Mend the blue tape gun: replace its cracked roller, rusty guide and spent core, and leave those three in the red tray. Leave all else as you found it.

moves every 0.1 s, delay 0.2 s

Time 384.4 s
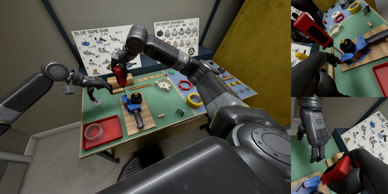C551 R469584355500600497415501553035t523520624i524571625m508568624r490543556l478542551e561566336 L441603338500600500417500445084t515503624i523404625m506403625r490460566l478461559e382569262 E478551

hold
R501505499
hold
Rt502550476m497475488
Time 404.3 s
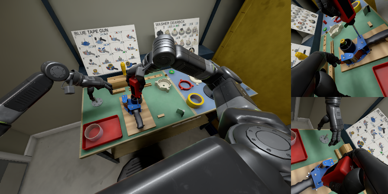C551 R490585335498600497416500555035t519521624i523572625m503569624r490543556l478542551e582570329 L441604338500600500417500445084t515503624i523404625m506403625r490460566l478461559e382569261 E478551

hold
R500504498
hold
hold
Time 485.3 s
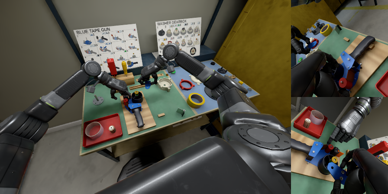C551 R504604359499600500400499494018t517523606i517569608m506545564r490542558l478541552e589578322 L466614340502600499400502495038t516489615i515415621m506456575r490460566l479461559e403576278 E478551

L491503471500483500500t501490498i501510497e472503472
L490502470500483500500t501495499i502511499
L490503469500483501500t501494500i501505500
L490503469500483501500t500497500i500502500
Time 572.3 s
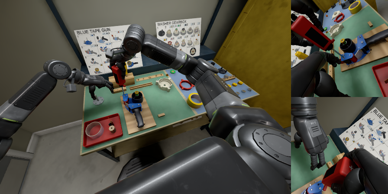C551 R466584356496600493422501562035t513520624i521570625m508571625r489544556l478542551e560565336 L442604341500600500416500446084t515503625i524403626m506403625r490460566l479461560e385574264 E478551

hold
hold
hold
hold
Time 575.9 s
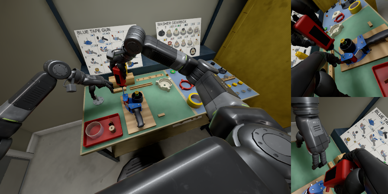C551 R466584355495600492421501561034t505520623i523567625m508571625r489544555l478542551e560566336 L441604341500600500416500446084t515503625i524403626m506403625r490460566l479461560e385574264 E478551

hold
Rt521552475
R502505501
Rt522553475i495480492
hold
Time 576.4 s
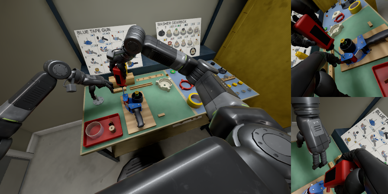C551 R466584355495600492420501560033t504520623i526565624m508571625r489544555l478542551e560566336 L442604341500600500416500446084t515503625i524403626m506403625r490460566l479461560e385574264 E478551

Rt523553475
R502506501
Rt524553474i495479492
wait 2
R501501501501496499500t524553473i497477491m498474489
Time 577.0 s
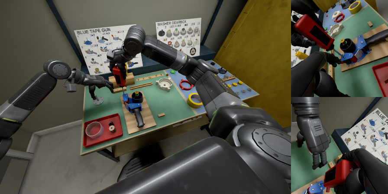C551 R466584355495600492420501560034t505519623i524566625m507571625r489544555l478542551e560566336 L442604341500600500416500446084t515503625i524403626m506403625r490460566l479461560e385574264 E478551

R500497501501488499500
R500497501501483499500
R499496500500483500500
R499496499500483500500t518554473i497475490m499477490
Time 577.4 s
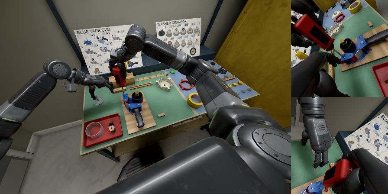C551 R466584355497600492413501549035t511519624i524567625m506570625r489544556l478542551e560565336 L442604341500600500416500446084t515503625i524403626m506403625r490460566l479461560e385574263 E478551

R498496498500484500500
R498496498501485500500t511553474m500479491
R498496497500487500500
R499496497500488500500t504553474i496472489m501481491
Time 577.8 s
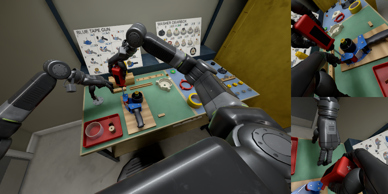C551 R466584355499600492404502528035t520519624i524569625m504568625r489544556l478542551e559566335 L442604340500600500416500446084t515503625i524403626m506403625r490460566l479461560e385574263 E478551

R500496498500489500500
R500496499500490500500t499552475m500482492
R500497499500491500500
Rt496551475
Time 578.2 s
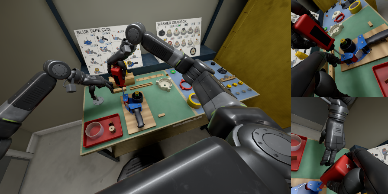C551 R465584355501600493400501508034t526520624i522571625m505567624r489544556l478542551e557566336 L442604340500600500416500446084t515503625i524403626m506403625r490460566l479461560e386574263 E478551

R500499499499498500500
Rt496551475
hold
R501497499t497551475m501480491
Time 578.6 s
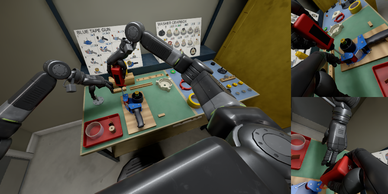C551 R465584355501600492400501501034t522520624i521571625m505568625r489544556l478542551e555565336 L442604340500600500416500446084t515503625i524403626m506403625r490460566l479461560e385574263 E478551

R501493499
R501489499t500550476m500477490
R500486498
R501486497501501500500t507549477m499474488
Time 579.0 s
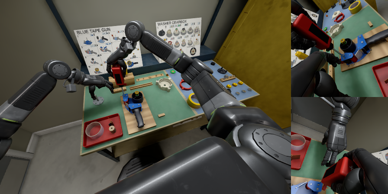C551 R465582355501600492400501501035t513521624i523570625m507572626r489544556l478542551e555565336 L442604340500600500416500446084t515503625i524403626m506403625r490460566l479461560e385574263 E478551

R508491491501506500500
R515496483501512500500
R523499474501518500500
R527499469501522501500t511549477i497474490
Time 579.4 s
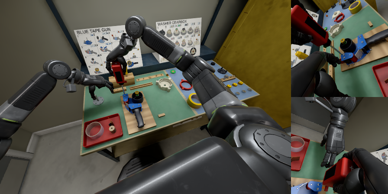C551 R467579353501600493400501507034t508521624i523569625m509572626r489544555l478542551e556563336 L442604340500600500416500446084t515503625i524403626m506403625r490460566l479461560e386574263 E478551

R528499467502523501500e536498493
R526499469501522500500
R522499474501519499500t512549477m496473488
R516500481500514499500
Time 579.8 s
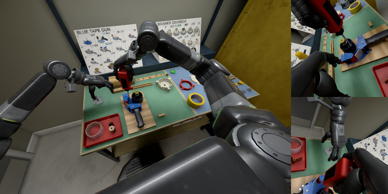C551 R477579341498600496407499536034t508521624i523569625m509572625r489544555l478542551e570564334 L442604340500600500416500446084t515503625i524403626m506403625r490460566l479461560e385574263 E478551

R508502489500508500500
R502502495
R500501498
R500499499
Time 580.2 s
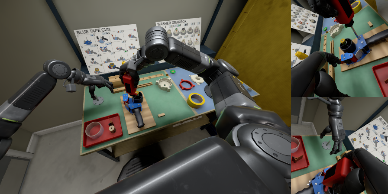C551 R483580335497600497415499552035t510521624i522570625m506572626r489544556l478542551e577563332 L442604341500600500416500446084t515503625i524403626m506403625r490460566l479461560e385574263 E478551

hold
hold
R498499496
R496500493t511550476i498473489m499474488
R496500493
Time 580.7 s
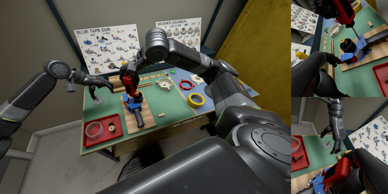C551 R483581335497600496414500552035t510521624i522570625m506572626r489544556l478542551e577564332 L442604340500600500416500446084t515503625i524403626m506403625r490460566l479461560e385574263 E478551

hold
hold
hold
Rt507550476m501476489
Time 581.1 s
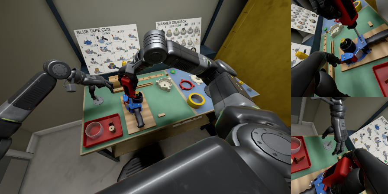C551 R481581333497600496414500552035t513520624i523570625m504571625r489544556l478542551e575564332 L442604340500600500416500446084t515503625i524403626m506403625r490460566l479461560e385574263 E478551

R501501500
R501504500
R501508499
R500509499t506550476
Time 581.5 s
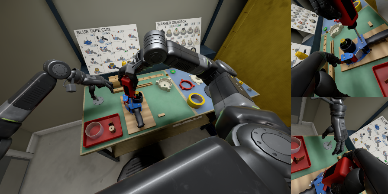C551 R482582333497600496414500552035t513520624i523570625m506571625r489544556l478542551e576564332 L442604340500600500416500446084t515503625i524403626m506403625r490460566l479461560e385574263 E478551

R500510499500500499500
hold
R500508499t510551476i497474491
R501506499
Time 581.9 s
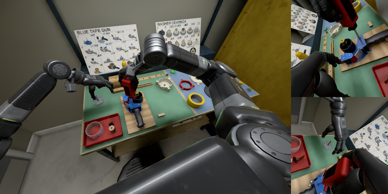C551 R481583334497600497414499552035t511520624i523569625m506571625r489544556l478542551e576566333 L441603341500600500416500446084t515503625i524403626m506403625r490460566l479461560e385574264 E478551

R501505499
hold
hold
R501504498
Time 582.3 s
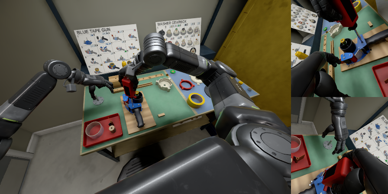C551 R481583334497600497414500552035t512520624i523570625m506571625r489544556l478542551e576565332 L442604341500600500416500446084t515503625i524403626m506403625r490460566l479461560e385574264 E478551

hold
hold
Rt508551475i498473490
hold
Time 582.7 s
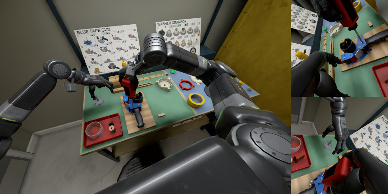C551 R481583334498600497414500552035t512520624i522570625m506571625r489544556l478542551e576565332 L442604341500600500416500446084t515503625i524403626m506403625r490460566l479461560e385574264 E478551

hold
hold
hold
R501504498
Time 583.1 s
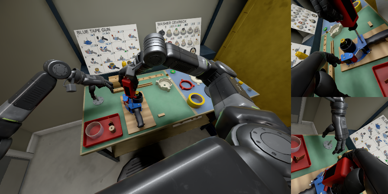C551 R481583334497600497414500552035t511520624i524569625m507571625r489544556l478542551e576565332 L442604341500600500416500446084t515503625i524403626m506403625r490460566l479461560e385574264 E478551

R501505498
hold
hold
R500504499
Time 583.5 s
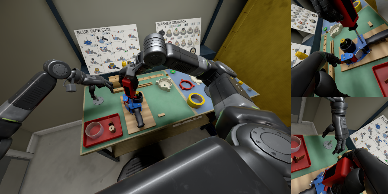C551 R481584334497600497414499552035t511521624i524569625m507572625r489544556l478542551e576566332 L442604341500600500416500446084t515503625i524403626m506403625r490460566l479461560e385574264 E478551

hold
hold
R501505498
hold
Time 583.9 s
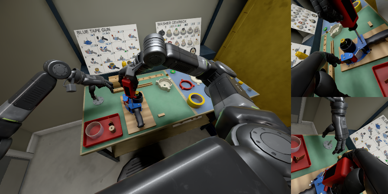C551 R481584334497600497414500552035t511521624i524569625m507572625r489544556l478542551e576566332 L441604341500600500416500446084t515503625i524403626m506403625r490460566l479461560e385574264 E478551

R501504498
hold
hold
R501505499
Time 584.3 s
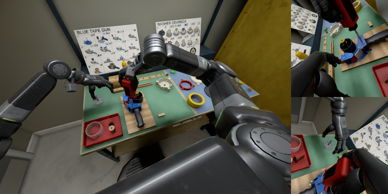C551 R481584334497600497414500552035t510521624i524569625m507572625r489544556l478542551e576566332 L441604341500600500416500446084t515503625i524403626m506403625r490460566l479461560e385574264 E478551

hold
R501504498
hold
hold
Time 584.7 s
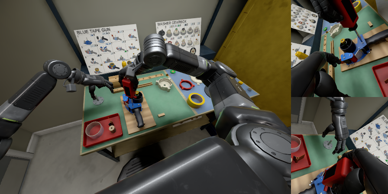C551 R481584334497600497414499552035t510521624i524569625m507572625r489544556l478542551e576566332 L442604341500600500416500446084t515503625i524403626m506403625r490460566l479461560e385574264 E478551

hold
R501505498
hold
hold
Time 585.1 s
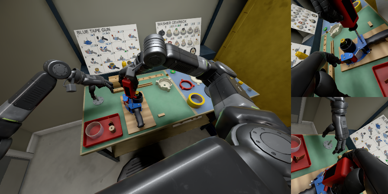C551 R481584334497600497414500552035t510521624i524569625m507572625r489544556l478542551e576566332 L442604341500600500416500446084t515503625i524403626m506403625r490460566l479461560e385574264 E478551

hold
hold
hold
hold
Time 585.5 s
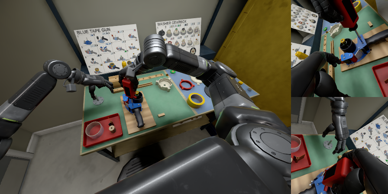C551 R481584334497600497414499552035t510521624i524569625m507572625r489544556l478542551e576566332 L442604341500600500416500446084t515503625i524403626m506403625r490460566l479461560e385574264 E478551

hold
hold
hold
R501504499
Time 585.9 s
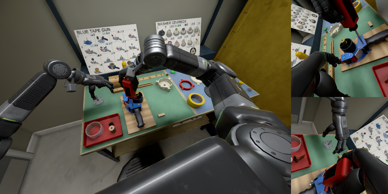C551 R481584334497600497414499551035t509521624i524569625m507572625r489544555l478542551e576566332 L442604341500600500416500446084t515503625i524403626m506403625r490460566l479461560e385574264 E478551

hold
Rt513550476m498474489
hold
hold
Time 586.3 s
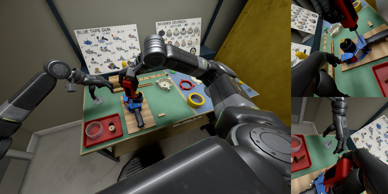C551 R481584334497600496414500551034t507521623i525568625m508572625r489544556l478542551e576566332 L442604341500600500416500446084t515503625i524403626m506403625r490460566l479461560e385574264 E478551

R502505500t517551476
hold
hold
Rt519551476
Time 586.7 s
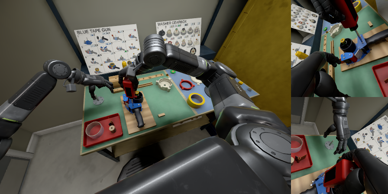C551 R481584333497600495413500550034t505520623i525566625m509572625r489544556l478542551e576566332 L442604341500600500416500446084t515503625i524403626m506403625r490460566l479461560e386574264 E478551

hold
R502504500t520551476
hold
R502504500501502499500t521552475
R502500500501496500500
R502497500501489500500
R501496500501484500500
